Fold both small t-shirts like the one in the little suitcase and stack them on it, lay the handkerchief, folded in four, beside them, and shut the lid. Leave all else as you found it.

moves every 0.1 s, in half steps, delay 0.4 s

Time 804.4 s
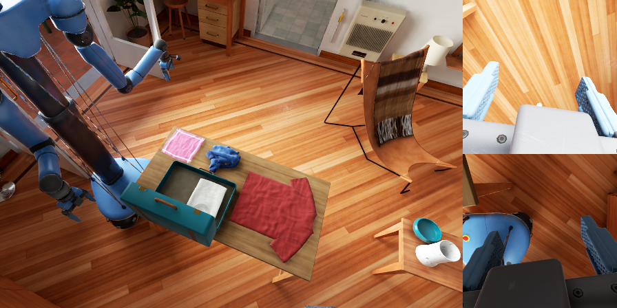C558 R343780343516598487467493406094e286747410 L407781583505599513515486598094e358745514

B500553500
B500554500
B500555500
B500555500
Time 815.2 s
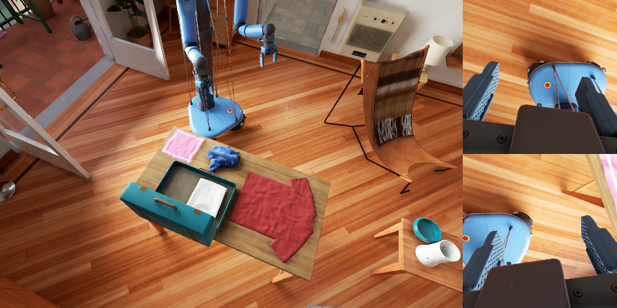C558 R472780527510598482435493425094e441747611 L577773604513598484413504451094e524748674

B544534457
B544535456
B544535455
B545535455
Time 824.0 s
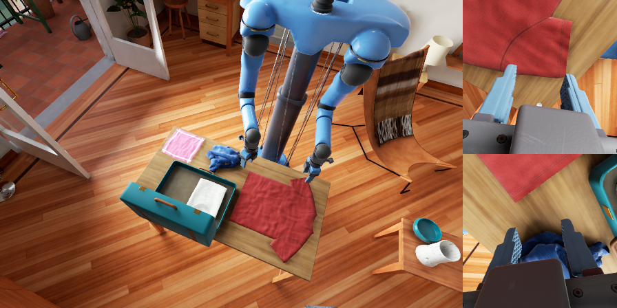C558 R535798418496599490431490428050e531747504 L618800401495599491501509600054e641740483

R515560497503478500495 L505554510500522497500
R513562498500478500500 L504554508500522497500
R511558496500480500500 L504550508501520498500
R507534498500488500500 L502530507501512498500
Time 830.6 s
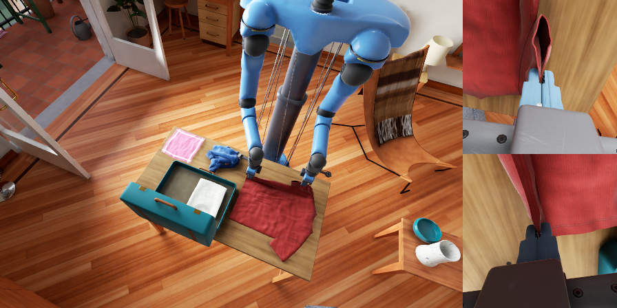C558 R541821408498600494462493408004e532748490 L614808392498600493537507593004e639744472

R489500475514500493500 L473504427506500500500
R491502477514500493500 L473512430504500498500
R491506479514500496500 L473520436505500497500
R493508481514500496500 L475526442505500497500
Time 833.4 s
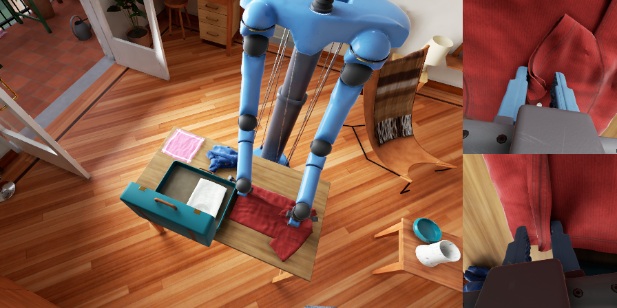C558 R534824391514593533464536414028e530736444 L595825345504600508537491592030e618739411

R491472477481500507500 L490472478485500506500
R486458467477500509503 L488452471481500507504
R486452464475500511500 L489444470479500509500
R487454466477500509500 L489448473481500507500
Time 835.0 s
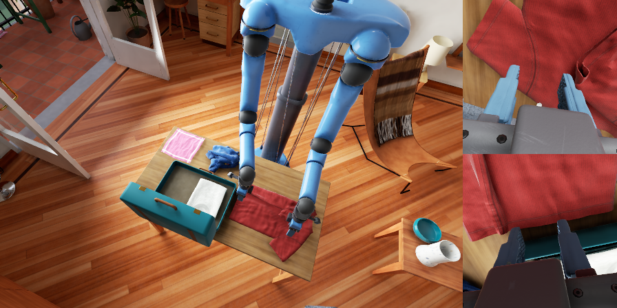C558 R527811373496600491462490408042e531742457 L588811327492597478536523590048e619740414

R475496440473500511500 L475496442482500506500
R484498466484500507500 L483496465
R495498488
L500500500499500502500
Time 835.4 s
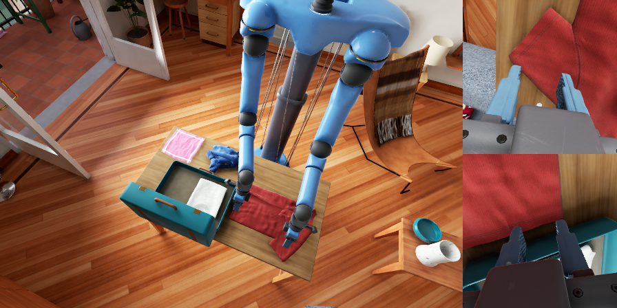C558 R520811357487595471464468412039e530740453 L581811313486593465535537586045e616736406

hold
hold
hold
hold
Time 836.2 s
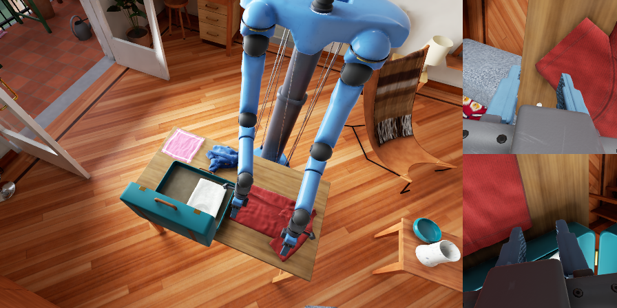C558 R517811349483589458466455417039e530739451 L578811305483589458534545582045e614732400

Re500518506 Le502520507
Re500520506 Le500520506
R500498500e500522506 Le502524507
Re500526506 Le502528507
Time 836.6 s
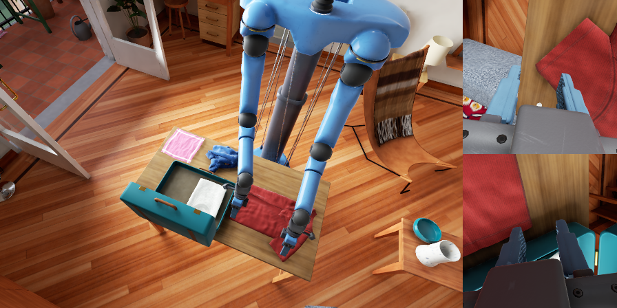C558 R517811349483589458466455417039e530740451 L578811305483589458534545582045e614733401

Re500530506 Le502532507
Re500532506 Le502534507
Re499534504 L500496500e500536506
Re500536503 Le500538506
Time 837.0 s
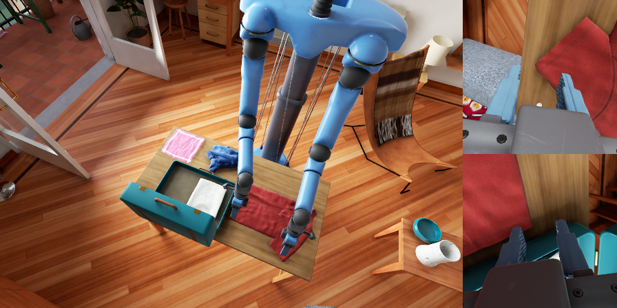C558 R517811349483589458466455417039e530744452 L578811305483589458534545582045e614738402

Re500538503 Le502540504
Re499540502 Le500540503
Re500540500 Le500540503
Re500540500 Le500540500
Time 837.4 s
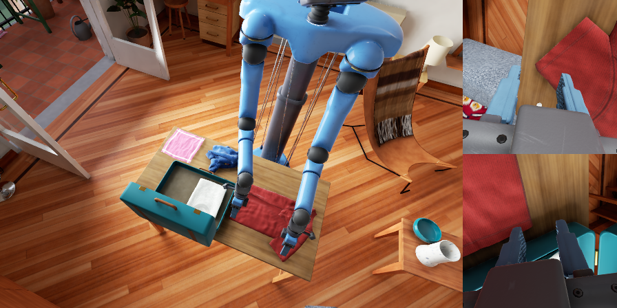C558 R517811349483589458466455417039e530751453 L578811305483589458534545582045e615746404

Re500540497 Le498540499
Re500540497 Le498540499
Re500538494 Le498538499
Re500536494 Le498536496
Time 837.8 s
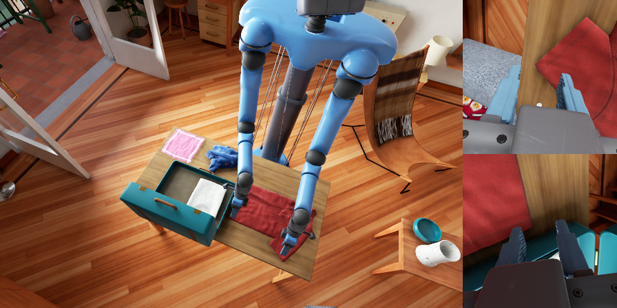C558 R517811349483589458466455417039e530760453 L578811305483589458534545582045e615755405

Re500536494 Le498536496
Re500536494 Le497536495
Re499536492 Le497536495
Re499536492 Le497536495
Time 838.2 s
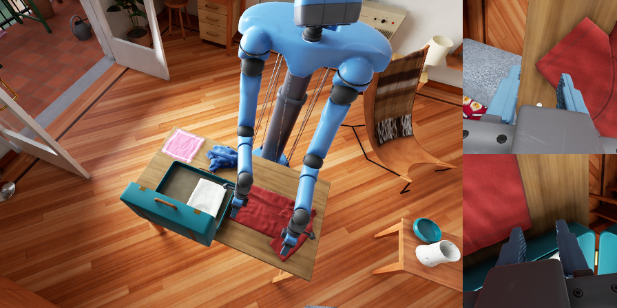C558 R517811349483589458466455417039e530769453 L578811305483589458534545582045e615764404

Re501536490 Le496536492
Re499536489 L500500500e496534492
Re499534489 Le496534492
Re499534489 Le495532490
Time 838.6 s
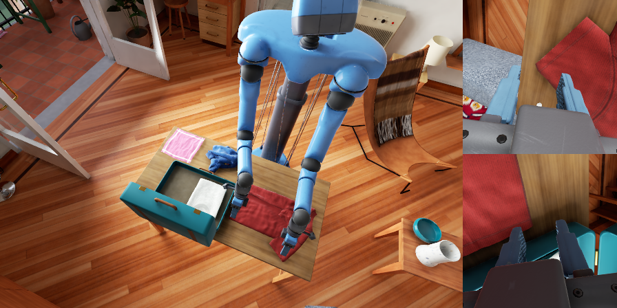C558 R517811349483589458466455417039e530777451 L578811305483589458534545582045e615772403

Re500534487 Le495532490
Re499534486 Le496532489
Re499532486 L500500500e496530489
R500500500e499526489 Le495524490
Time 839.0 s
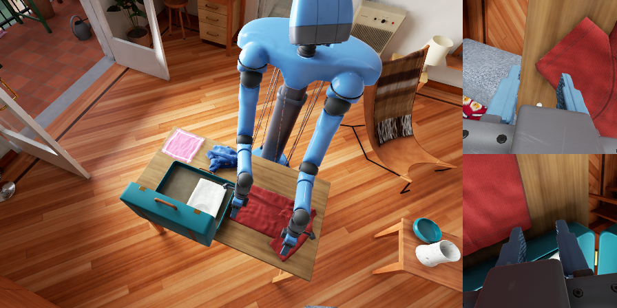C558 R517811349483589458466455417039e530785449 L578811305483589458534545582045e614780402

R500500500e499520492 Le496520492
Re499516492 Le497516495
Re500514494 Le497514495
Re500512494 L500500500e498512496
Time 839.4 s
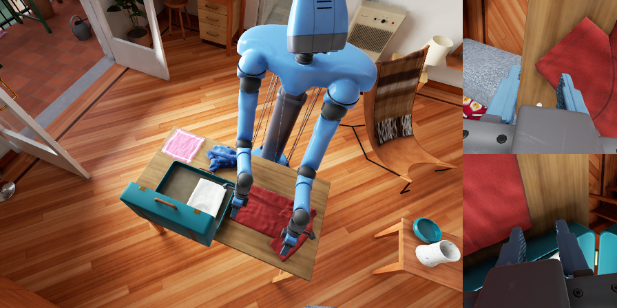C558 R517811349483589458466455417039e530792446 L578811305483589458534545582045e613787399

Le498508496
R500500500 L500502500
hold
hold
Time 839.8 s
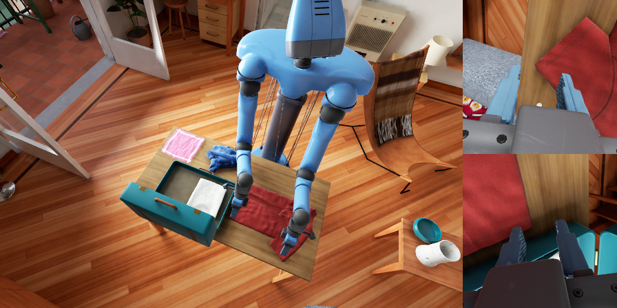C558 R517811349483589458466455417039e530796444 L578811305483589458534545582045e613791398

hold
R500512497512500495500 L497512497514500493500
R498522496526500488500 L497522495527500489500
R497526495532500487500 L495522490532500487500
R497524495532500487500 L495522490532500487500
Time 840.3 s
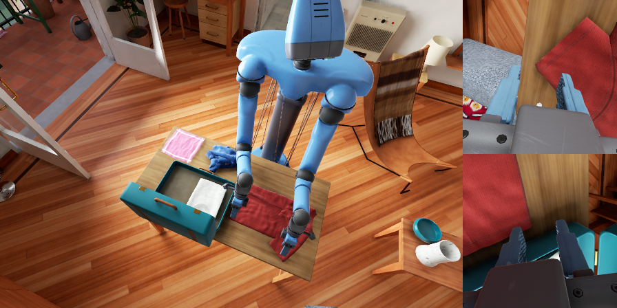C558 R517811349483589458466455417039e530797443 L578811305483589458534545582045e613792397

R498520496532500487500 L494520495532500487500
R498520496532500487500 L495520496530500489500
R498518496529500488500 L497518495529500488500
R498518496526500488500 L498518493527500489500
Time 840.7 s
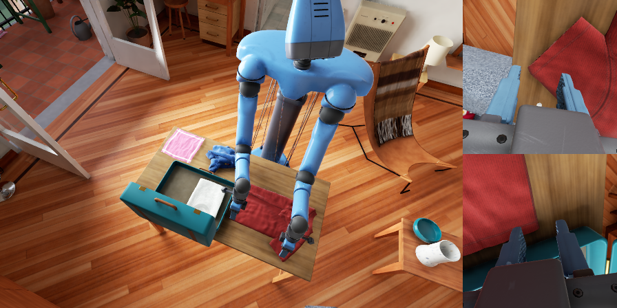C558 R516815348489596473464471412039e528793436 L577815304490596473536529589045e610785390

R498512499516500493500 L498510499519500493500
R500502500507500498500
L500500503
hold
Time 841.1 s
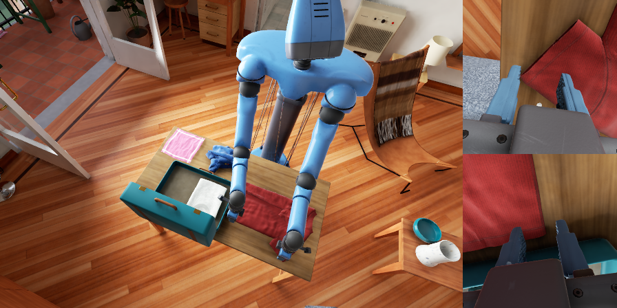C558 R516819347499600497462496408039e525783425 L576819302499600497538503592045e605771378

hold
hold
R502520510 L501520498
R503536518 L503536497
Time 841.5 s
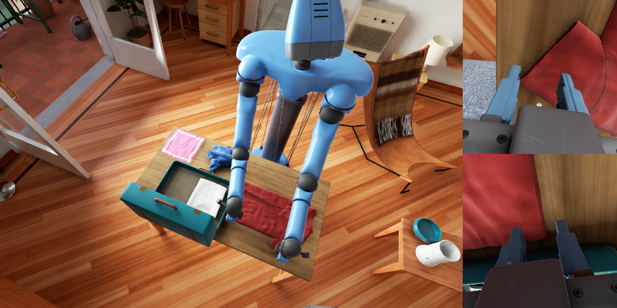C558 R516821347502600505462505408039e524779421 L576821302502600505538494592045e603763374

R504530514 L504530498
R502516504 L501516498
R500510500 L500510500
R499510502 L500508500
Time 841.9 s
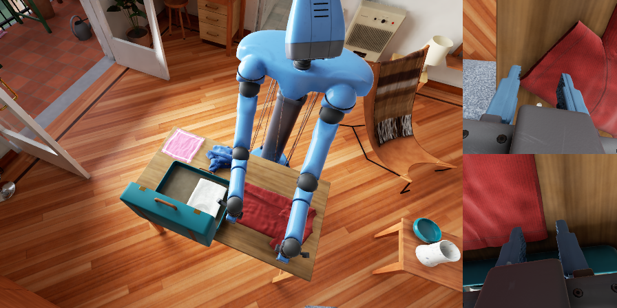C558 R516823347502600505462505408039e524780422 L576823302502600505538494592045e603763374

L500506503
hold
hold
R500504500500500500495 L500502500500500500494
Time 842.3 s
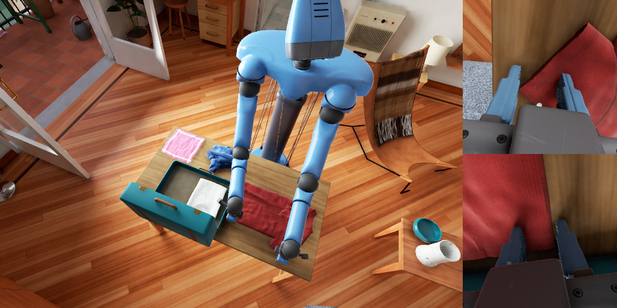C558 R516828349502600505462505408039e524782425 L576827301502600505538494592045e603761373

hold
hold
hold
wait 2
R500504500500500500493 L500502500500500500492
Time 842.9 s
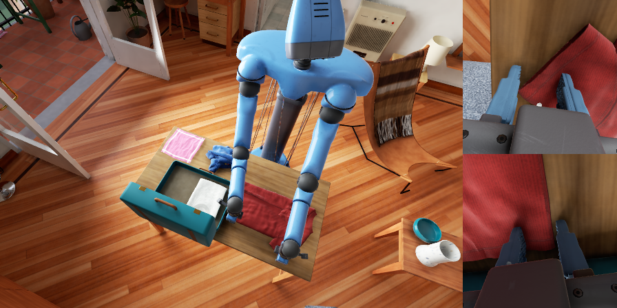C558 R516828349502600504462505408039e524782425 L576828301502600505538495592045e603762373

R500504503 L500500503
R502504504500500500497 L502500504500500500496
R502504507 L502502504
R502504507500500500496 L502502504500500500494
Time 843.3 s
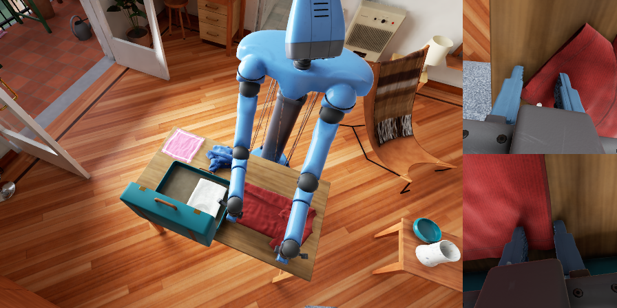C558 R516828349502600505462505408034e524782425 L576828301502600505538495592039e603762373

R502504507 L502500507
R503504505500500500495 L502502507500500500495
R503504505 L503502505
R502504504500500500497 L503502505500500500494
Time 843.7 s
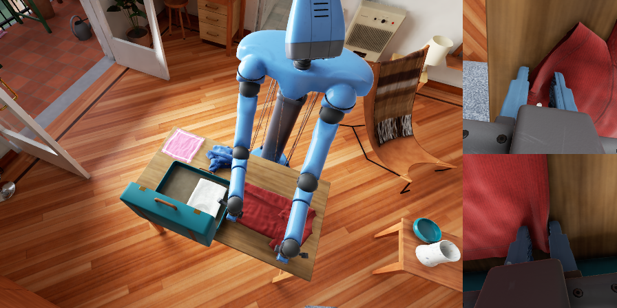C558 R517828350502600505462505408024e524783425 L577828302502600505538495592028e603764374

R502504507 L503502505
R502504507500500500494 L502502507500500500495
R502504507500500500494 L502502507500500500495
R503504505 L502502504
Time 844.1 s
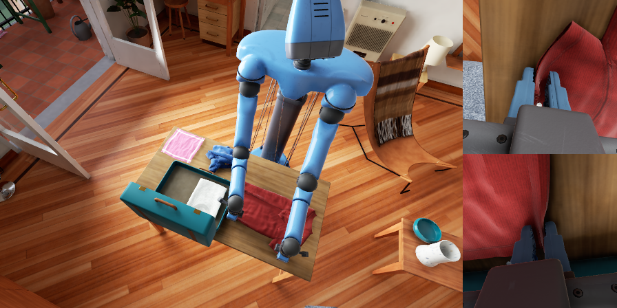C558 R517828351502600504462505408015e525784426 L577828304502600505538495592017e604767376

R503504505 L503502505
R502504507 L502502507
R500504506500500500490 L502502504
hold
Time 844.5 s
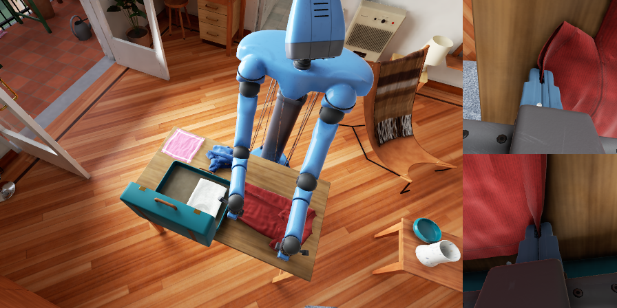C558 R518828352502600504462505408006e525785427 L578828305502600505538495592003e605769377

hold
R500504500503500500500
hold
hold
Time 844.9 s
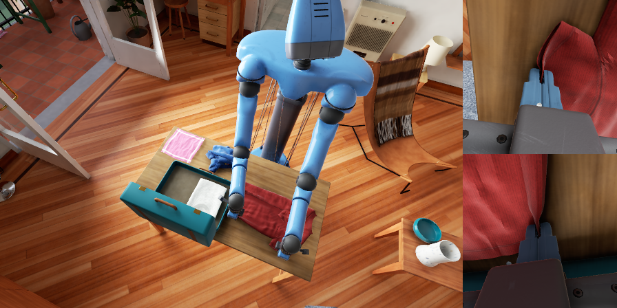C558 R518828353502600504462504408004e525786428 L578828306502600505538495592003e605771378

R500498503492500504500 L502486501492500504500
R500492503485500506500 L502468504482500506500
R502486504484500507500 L502460510478500508500
R503484505484500507500 L504456514478500510500
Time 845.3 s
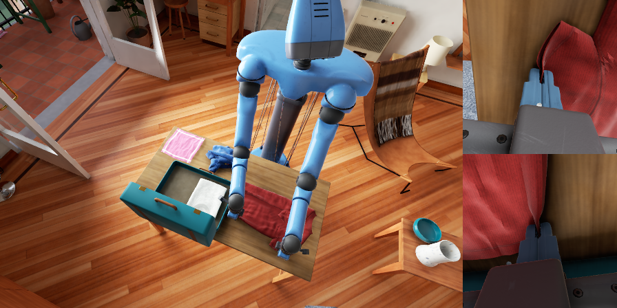C558 R518828353502600505462505408004e525786428 L578828306502600505538495592003e605771378

R502484507484500507500 L507456519479500509500
R502484507482500506500 L509458523479500509500
R504486508482500506500 L511458530479500509500
R505486512482500509500 L516460537479500509500
